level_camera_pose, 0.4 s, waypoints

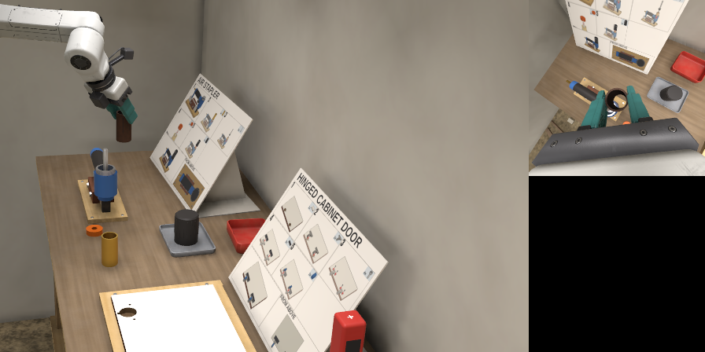R -295 627 1786, 32 81 50, 84 0 -53, 36. Base. Camera 909, 3 39 92, 100 -7 0
R426657696532581550584500447036 B500500500

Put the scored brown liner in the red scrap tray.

R464658687542581542571500429000
